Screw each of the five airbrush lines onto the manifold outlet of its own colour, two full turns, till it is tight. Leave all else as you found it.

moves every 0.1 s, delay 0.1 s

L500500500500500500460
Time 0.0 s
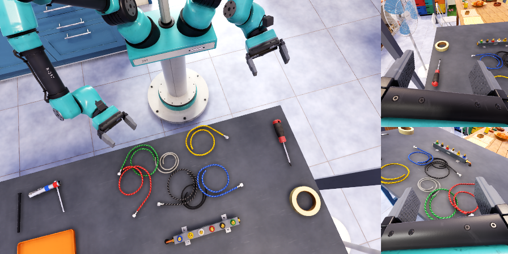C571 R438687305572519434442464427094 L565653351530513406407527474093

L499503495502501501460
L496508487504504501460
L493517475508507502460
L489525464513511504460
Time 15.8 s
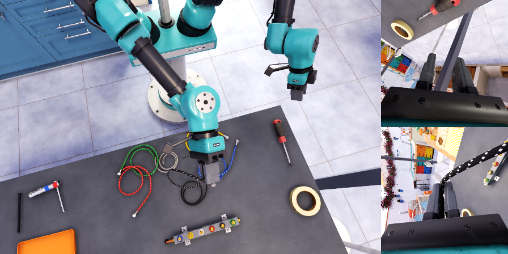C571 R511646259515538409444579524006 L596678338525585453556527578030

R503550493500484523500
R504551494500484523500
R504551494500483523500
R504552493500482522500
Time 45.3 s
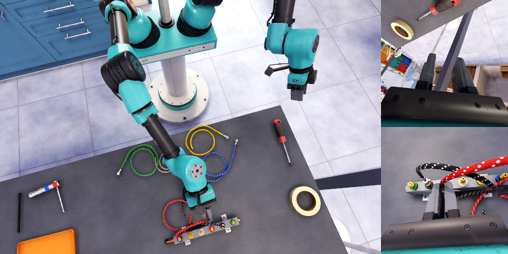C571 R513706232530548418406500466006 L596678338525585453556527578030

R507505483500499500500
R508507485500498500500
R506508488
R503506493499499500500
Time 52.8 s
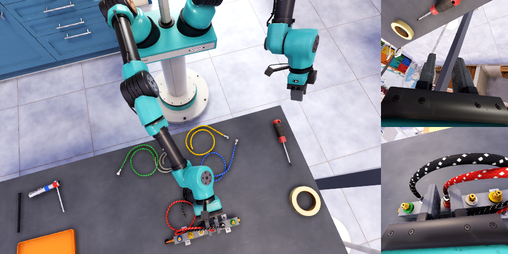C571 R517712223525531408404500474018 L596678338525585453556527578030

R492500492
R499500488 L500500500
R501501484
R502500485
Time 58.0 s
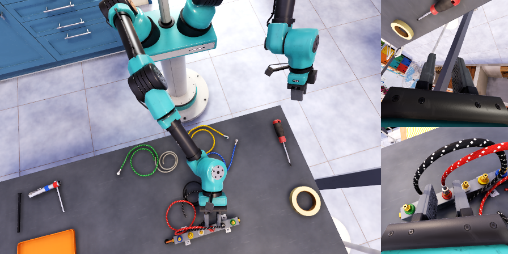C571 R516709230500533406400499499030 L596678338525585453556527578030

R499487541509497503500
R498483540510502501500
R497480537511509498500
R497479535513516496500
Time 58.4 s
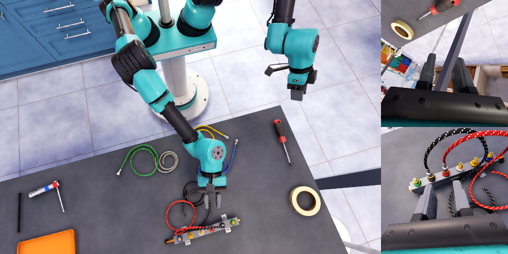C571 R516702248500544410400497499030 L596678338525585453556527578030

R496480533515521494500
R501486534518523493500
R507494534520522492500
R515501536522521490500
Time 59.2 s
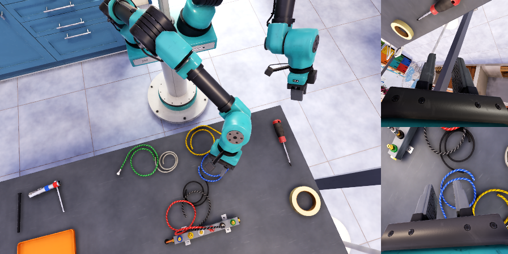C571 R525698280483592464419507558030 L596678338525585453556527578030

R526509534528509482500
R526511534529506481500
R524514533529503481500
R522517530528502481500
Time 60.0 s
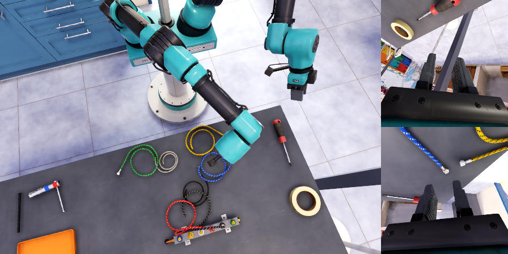C571 R542709303529590533427499568030 L596678338525585453556527578030

R505511501504500495500
R502509500
hold
hold
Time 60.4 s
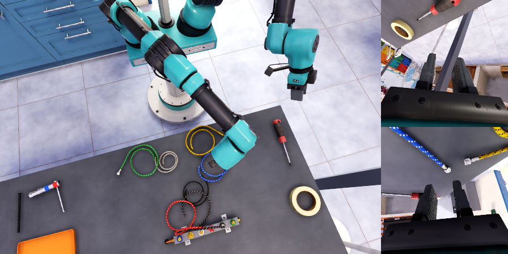C571 R544713303535586538427500568030 L596678338525585453556527578030

hold
R501505501499500500497
R502512503499500501500
R504517504498500502500
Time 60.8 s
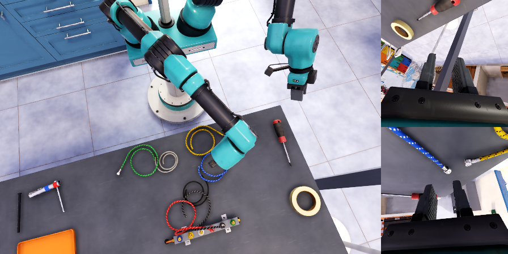C571 R545716304535586537427500568027 L596678338525585453556527578030

R504520505498500502500
R504520504498500502500
R502517502
R501511501
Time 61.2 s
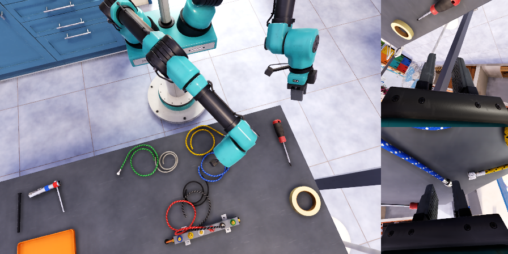C571 R546723305532588535427500568027 L596678338525585453556527578030

R500507500
R500504500
hold
hold
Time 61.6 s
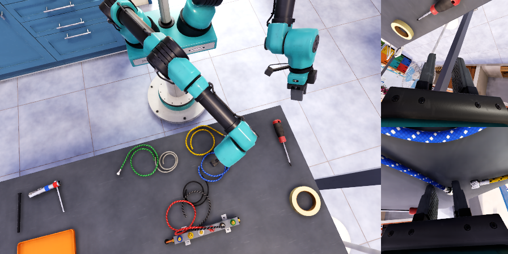C571 R546725305532588535427500568027 L596678338525585453556527578030

R501501501500500500473
R501500501
R501499501
hold
hold
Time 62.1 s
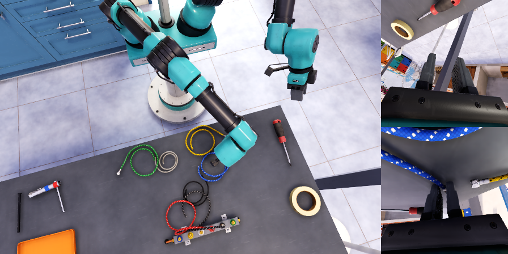C571 R546725306532588535427500568004 L596678338525585453556527578030

hold
hold
R500501500500500500523
hold
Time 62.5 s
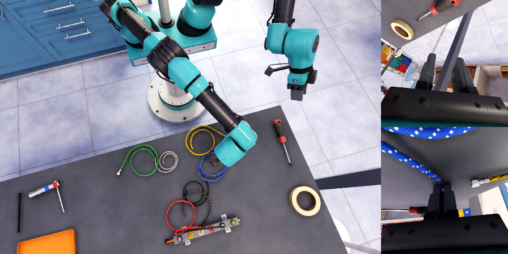C571 R546725306532588535427500568005 L596678338525585453556527578030

hold
hold
hold
hold
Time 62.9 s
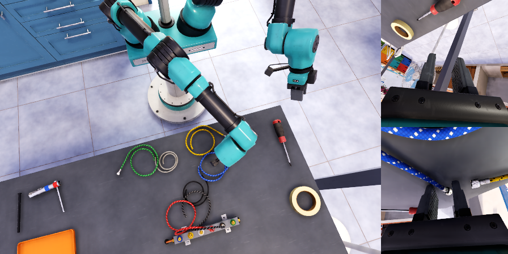C571 R546725306532588535427500568027 L596678338525585453556527578030

R500499501501498499500
R500498501504495497500
R499499502505492495500
R499499502506491495500
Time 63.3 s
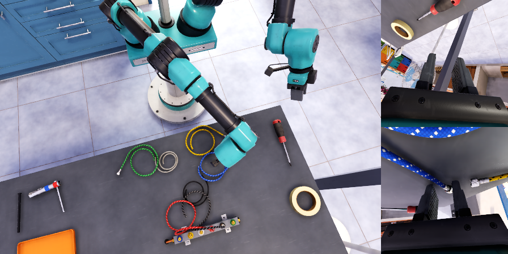C571 R546725306533586540423500564027 L596678338525585453556527578030

R499498501505493496500
hold
hold
hold
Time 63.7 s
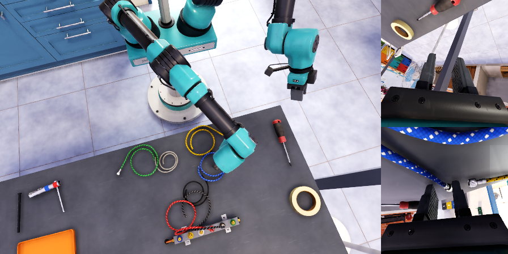C571 R546724306533582547418500558027 L596678338525585453556527578030

hold
hold
hold
hold
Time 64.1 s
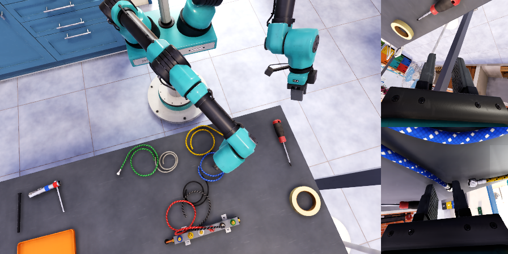C571 R546724307533582547418500558027 L596678338525585453556527578030

R499501502499500501473
R499502503
R499501502499500501500
hold
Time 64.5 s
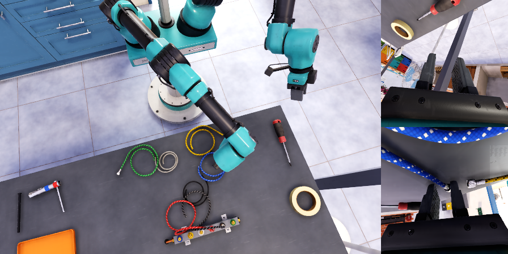C571 R546724307533583546418500558012 L596678338525585453556527578030

hold
hold
hold
R501496500
R500488500
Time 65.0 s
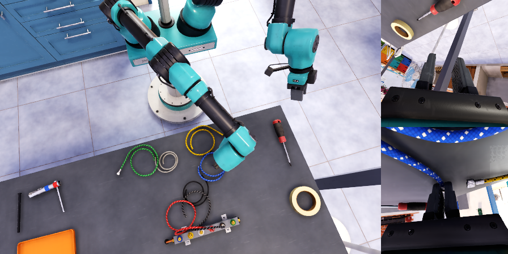C571 R546724307532583546418500558006 L596678338525585453556527578030

R498475497498500501500
R495465494495501502500
R491456489490502504500
R486451484485502506500
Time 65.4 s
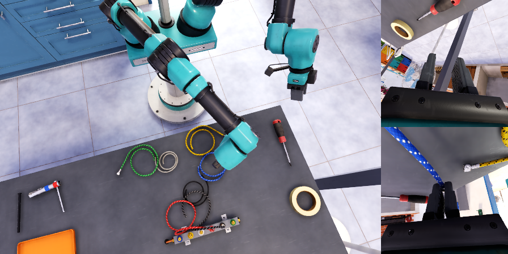C571 R544712306531586541419501559006 L596678338525585453556527578030

R483447481481502506500
R481446479479503506500
R481444477478503506500
R482444477478502505500
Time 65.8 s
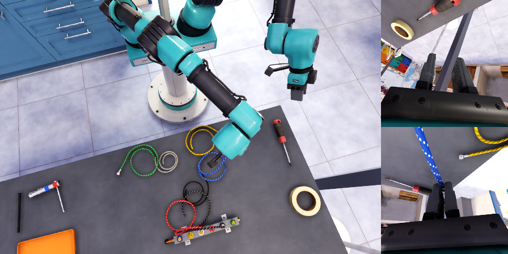C571 R536689297524596513421511560006 L596678338525585453556527578030

R483445479478502504500
R485443481478502503500
R488441484478501502500
R489440485478501502500
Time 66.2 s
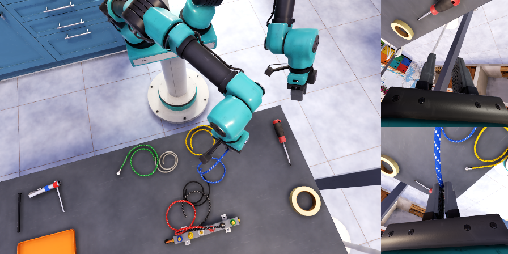C571 R528660288518596477421528555006 L596678338525585453556527578030

R491439487477500501500
R492439488477500500500
R492437488478500500500
R491440487478500501500
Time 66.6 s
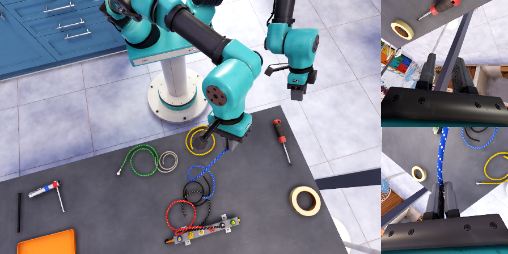C571 R525636283516585450421542545006 L596678338525585453556527578030

R481451485480500502500
R471466483483500503500
R458483479486500506500
R449498477489500509500
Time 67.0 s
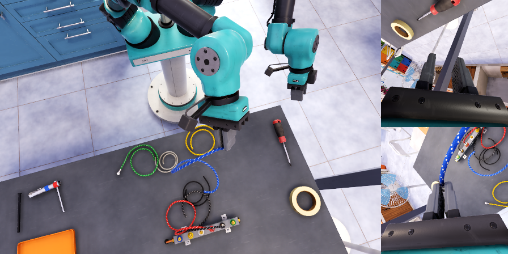C571 R515617276513568428419549532006 L596678338525585453556527578030

R443506477491501509500
R442509477491501508500
R442511477492500508500
R445513477493499509500
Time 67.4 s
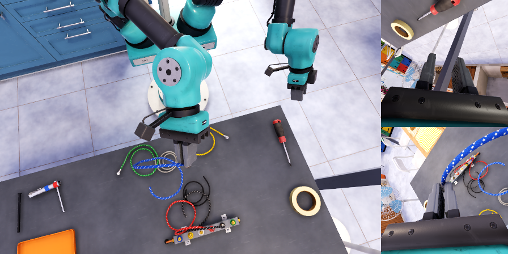C571 R490620266504558419413542526006 L596678338525585453556527578030

R454521479494497509500
R465532482496496509500
R478545484498494510500
R489554486500491510500
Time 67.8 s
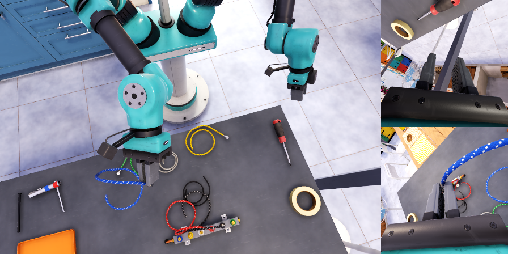C571 R471634257500552415406529517006 L596678338525585453556527578030

R495560487501490509500
R497560488502489508500
R498560488502489508500
R498560488502489507500
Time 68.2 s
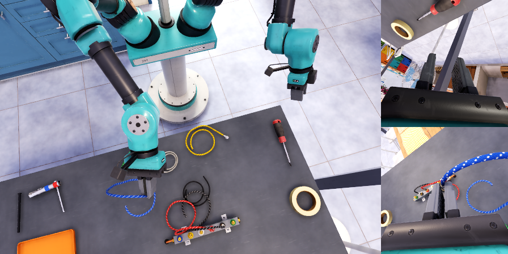C571 R469657252505555416401517504006 L596678338525585453556527578030

R499560487503489506500
R499560486503489505500
R502554481501489504500
R504550473499490504500
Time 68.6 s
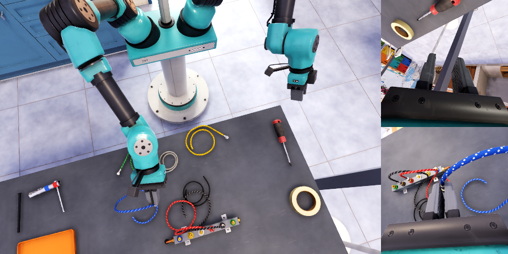C571 R469686245515559420401507486006 L596678338525585453556527578030

R509541465497491503500
R511534460495492502500
R511527463495494502500
R508519471496497501500
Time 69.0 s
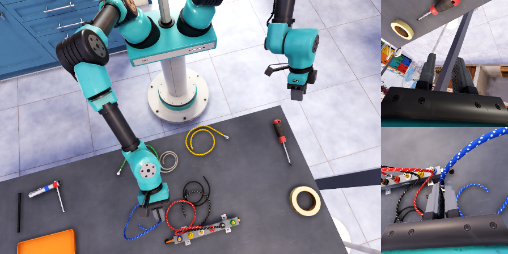C571 R473701231521556420403502475006 L596678338525585453556527578030

R506511481
R503505490
R502501495499500500500
hold
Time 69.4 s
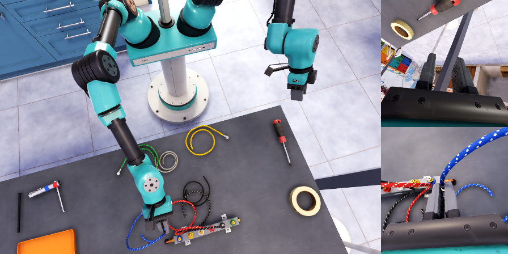C571 R475706224522554419404500474006 L596678338525585453556527578030

hold
hold
hold
hold
R501501497
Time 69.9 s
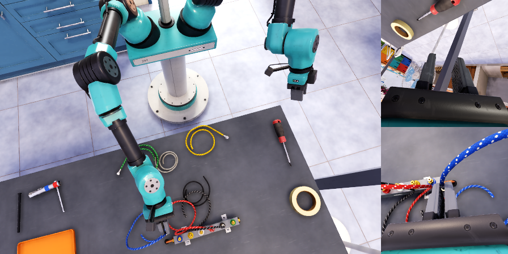C571 R475706224522554419404500473006 L596678338525585453556527578030

R503503493
R505505488
R506506485
R507506486
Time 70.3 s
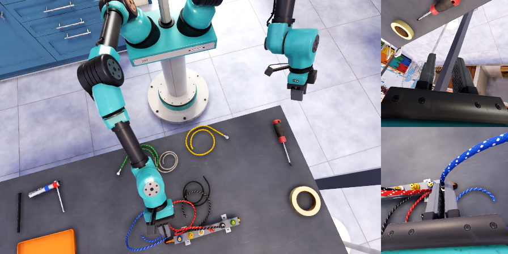C571 R477708219523554419404500473006 L596678338525585453556527578030

R509506489
R511504495
R513503500
R513502502
